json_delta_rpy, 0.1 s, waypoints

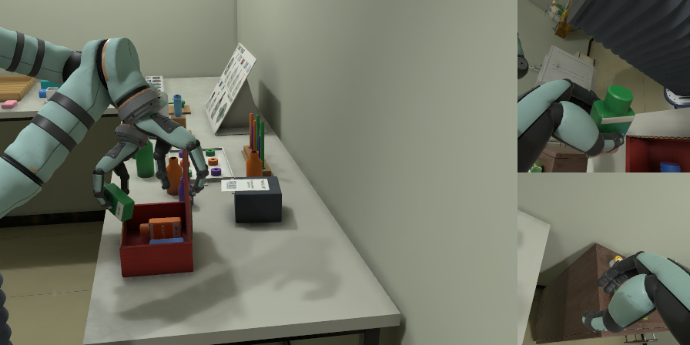R 572 -171 1056, 1 0 -100, 91 -42 1, 37, tips 12 14 104, 18 64 105, 3 65 105. L 415 77 927, 11 -13 -99, 68 74 -2, 23, tips 13 -21 104, 18 -56 105, 2 -57 105. Base. Camera 666 -1025 1383, 3 94 -34, 100 -3 0

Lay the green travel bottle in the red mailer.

{"right": {"position": {"x": -0.1, "y": 0.1, "z": 0.1}, "rotation": {"roll": 0.2, "pitch": 0.0, "yaw": 0.7}, "thumb": {"thumb_x": -0.1, "thumb_y": 0.3, "thumb_z": 0.0}, "index": {"index_x": 0.4, "index_y": 0.0, "index_z": 0.0}, "middle": {"middle_x": 0.0, "middle_y": -0.7, "middle_z": 0.4}}, "left": {"position": {"x": 19.4, "y": 26.2, "z": -11.6}, "rotation": {"roll": -5.5, "pitch": -4.7, "yaw": 18.4}, "grip": 0.09, "thumb": {"thumb_x": 1.9, "thumb_y": -20.5, "thumb_z": -6.7}, "index": {"index_x": -1.0, "index_y": 14.0, "index_z": -3.9}, "middle": {"middle_x": 0.3, "middle_y": 5.6, "middle_z": -1.9}}, "base": {"forward": 0.5, "left": 0.2, "turn_left": 0.0}}
